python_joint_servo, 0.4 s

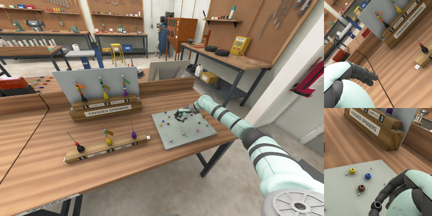R joints 46 58 -31 66 124 -74 -3, 573 -325 39, -21 37 -91, 87 49 0, 4, tips 14 26 90, 15 50 91, 5 37 58. L joints -35 84 80 132 131 -105 64, 308 400 318, 0 0 -100, -100 0 0, 81, tips 13 10 103, 18 -89 104, 3 -90 105. Torso joints 227. Base. Head -20 32. Camera 153 -31 550, 72 -29 -63, -34 -94 5
right.servo_j([0.803, 1.006, -0.542, 1.152, 2.161, -1.286, -0.057])
right.gripper.move(0.004)
right.move_thumb(0.014, 0.026, 0.090)
right.move_index(0.015, 0.050, 0.091)
right.move_middle(0.005, 0.037, 0.058)
left.servo_j([-0.617, 1.462, 1.404, 2.311, 2.279, -1.828, 1.122])
left.gripper.move(0.081)
left.move_thumb(0.013, 0.010, 0.103)
left.move_index(0.018, -0.089, 0.104)
left.move_middle(0.003, -0.090, 0.105)
torso.move(0.227)
base.move(0.000, 0.000, 0.000)
head.move(-0.352, 0.551)

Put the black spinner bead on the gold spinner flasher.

right.servo_j([0.871, 1.081, -0.613, 1.469, 2.007, -1.175, 0.336])
right.gripper.move(0.003)
right.move_thumb(0.014, 0.027, 0.090)
right.move_index(0.015, 0.048, 0.090)
right.move_middle(0.005, 0.037, 0.057)
left.servo_j([-0.617, 1.463, 1.402, 2.310, 2.278, -1.827, 1.122])
